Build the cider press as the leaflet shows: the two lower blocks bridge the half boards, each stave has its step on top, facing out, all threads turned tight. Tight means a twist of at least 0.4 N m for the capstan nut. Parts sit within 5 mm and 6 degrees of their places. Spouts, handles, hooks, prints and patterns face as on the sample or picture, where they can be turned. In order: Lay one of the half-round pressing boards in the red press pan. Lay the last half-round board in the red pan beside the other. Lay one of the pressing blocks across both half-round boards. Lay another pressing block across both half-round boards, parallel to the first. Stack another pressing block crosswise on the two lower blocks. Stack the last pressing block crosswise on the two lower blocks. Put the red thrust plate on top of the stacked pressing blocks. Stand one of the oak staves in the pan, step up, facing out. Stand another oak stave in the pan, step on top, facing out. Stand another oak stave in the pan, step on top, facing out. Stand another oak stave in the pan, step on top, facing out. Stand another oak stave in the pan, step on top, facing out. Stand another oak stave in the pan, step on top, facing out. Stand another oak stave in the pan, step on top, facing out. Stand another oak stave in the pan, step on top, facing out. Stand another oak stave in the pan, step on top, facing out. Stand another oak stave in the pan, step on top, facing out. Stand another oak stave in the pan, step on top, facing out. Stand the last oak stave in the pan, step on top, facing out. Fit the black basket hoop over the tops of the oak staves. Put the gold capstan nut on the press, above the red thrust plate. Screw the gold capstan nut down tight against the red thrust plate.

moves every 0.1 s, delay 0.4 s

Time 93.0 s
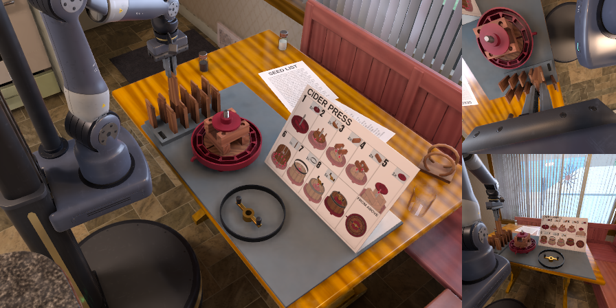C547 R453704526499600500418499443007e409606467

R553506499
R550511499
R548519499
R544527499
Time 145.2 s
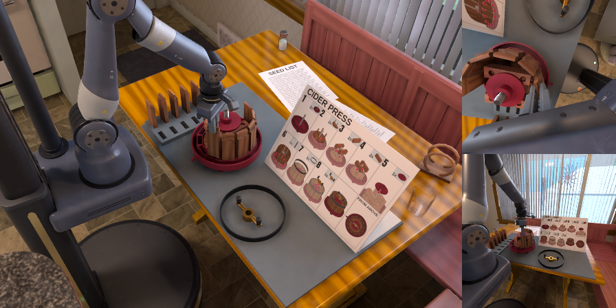C547 R483734494499600499456499410007e433611474

R500505500
R500505500500500499500
R500505500
R501505499
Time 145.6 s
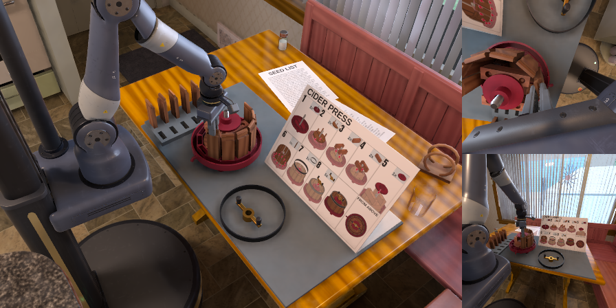C547 R483737494499600499456499410007e435612475

R501504499
hold
hold
R500500500500500499515
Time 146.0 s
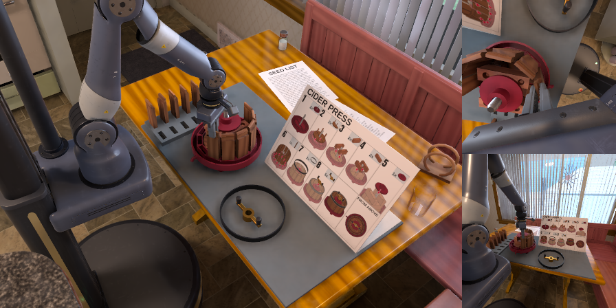C547 R483739494499600499456499410007e436613475

hold
hold
hold
hold
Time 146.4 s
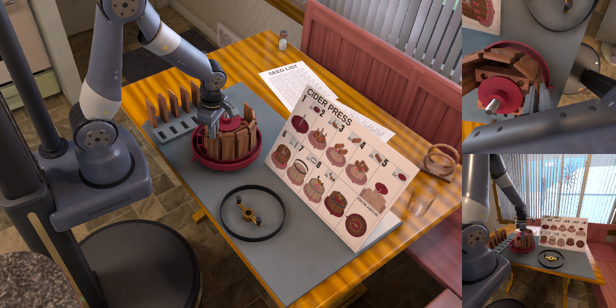C547 R483740494499600499456499410007e437613476

hold
R500493499
R498485501
R490480507500502501500
R481479514500504501500
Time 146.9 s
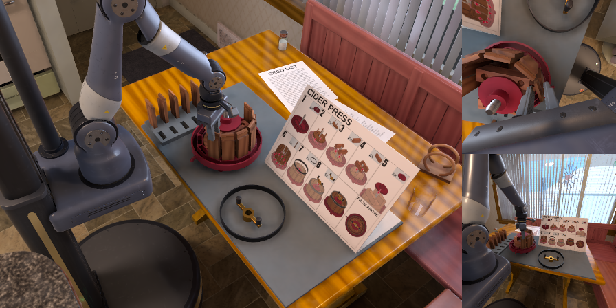C547 R483740494500600499456499410022e437613476

R470484522500507500500
R462490528500511500500
R459495532500513500500
R457498533501513500500
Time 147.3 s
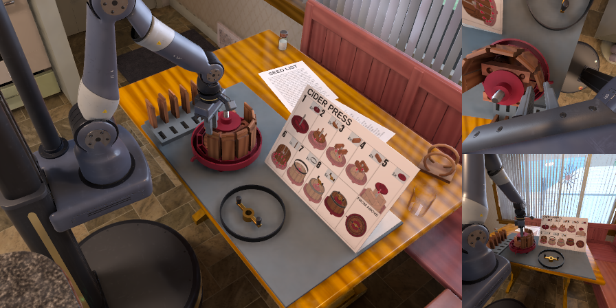C547 R480733496499600499454499411022e432611474

R456500533501513500500
R457501533501513501500
R458503533500513501500
R458505533500514501500
